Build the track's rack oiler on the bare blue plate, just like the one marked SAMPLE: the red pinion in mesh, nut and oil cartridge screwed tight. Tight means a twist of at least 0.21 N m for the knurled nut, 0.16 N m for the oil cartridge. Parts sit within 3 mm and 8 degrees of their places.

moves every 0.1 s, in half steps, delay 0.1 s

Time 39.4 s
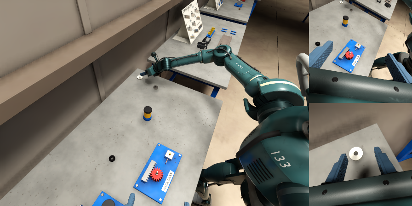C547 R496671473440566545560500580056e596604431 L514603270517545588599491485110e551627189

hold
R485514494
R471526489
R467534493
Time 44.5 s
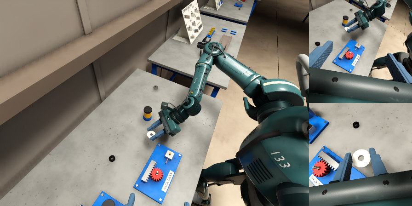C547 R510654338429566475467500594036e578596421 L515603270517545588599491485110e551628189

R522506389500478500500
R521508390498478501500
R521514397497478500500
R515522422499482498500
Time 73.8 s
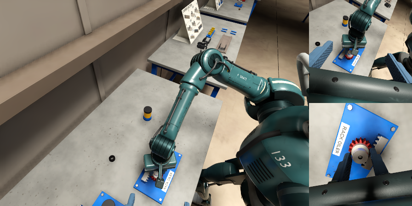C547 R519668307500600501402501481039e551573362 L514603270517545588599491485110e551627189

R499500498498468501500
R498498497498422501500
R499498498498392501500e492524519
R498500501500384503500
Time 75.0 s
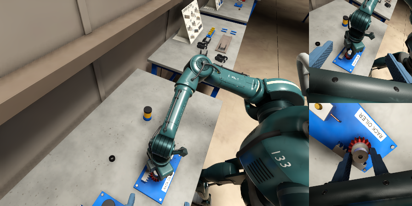C547 R519667307500600500559500419039e549585371 L514603270517545588599491485110e551627189

R500502500498382501500
R500500500498382501500e498516507
R500500500500382503500
R500500500500382503500e498514504
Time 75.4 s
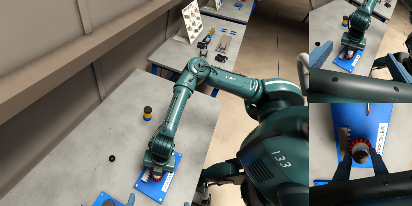C547 R519667307501600499600499493039e548589373 L515603270517545588599491485110e551627189

R500502500500382503500
R500500500500382503500e498510501
R500500500500382503500
R500500500500382503500e498510501
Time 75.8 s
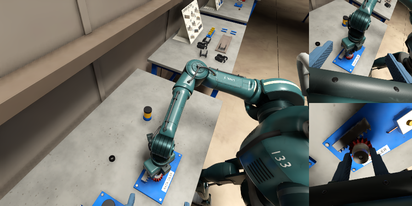C547 R519667307501600500570500572039e548592374 L514603270517545588599491485110e551627189

R501502502500382503500
R498500501500382503500e500508503
R500500500498382501500
R500500500500382500488e499508498
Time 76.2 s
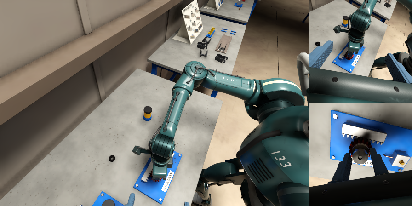C547 R519667307500600500490500599039e548594375 L514603270517545588599491485110e551627189

R501500502501412502500
R500498500500460503500
R498500501498490501500
hold
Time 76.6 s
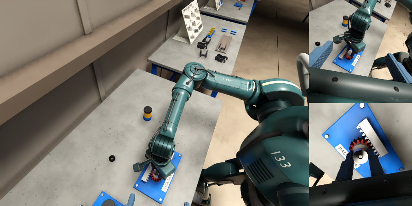C547 R519667306500600500434500575029e547595375 L515603270517545588599491485110e551627189

R498500501500532500500
R498500501502578499500
R498500501500608497500e500490497
R498500501500618497500
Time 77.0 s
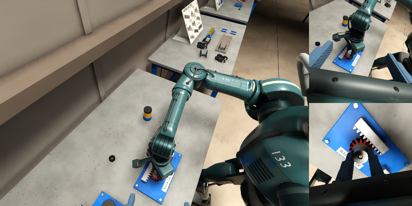C547 R519667306500600500455500589029e547595375 L515603270517545588599491485110e551627189

R498500501502620499500e501484494
R498500501502620499500
R498500501500620497500
R498500501500620497500e502484496
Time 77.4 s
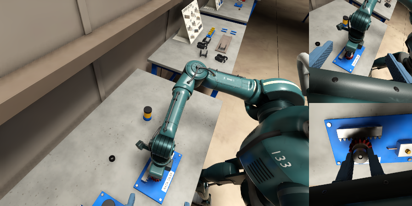C547 R519667306500600500539500592029e548593374 L515603270517545588599491485110e551627189

R498500501502620499500
R498500501502618499500
R498498501500618497500e501486494
R498498501500618497500
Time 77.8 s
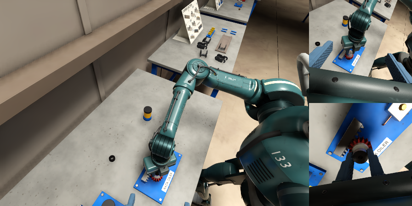C547 R519667306500600500596500529029e548590373 L515603270517545588599491485110e551627189

R498498501502620499500e502482493
R498498501502618499500
R498498501500618497500e502480486
R499498498500618497500
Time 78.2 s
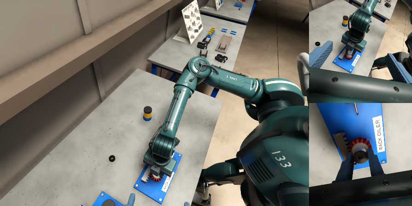C547 R519667307500600500584500445029e548587372 L515603270517545588599491485110e551627189

R499498498500620497500e503478488
R499498498500618497500
R499498498500618497500e506476488
R499498498499618498500
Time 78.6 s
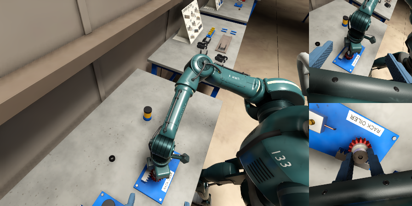C547 R519668307501600500512500401029e549583369 L515603270517545588599491485110e551627189

R499498498499618498500
R499498498499618498500e506474482
R499498498500618497500
R498498497502618499500
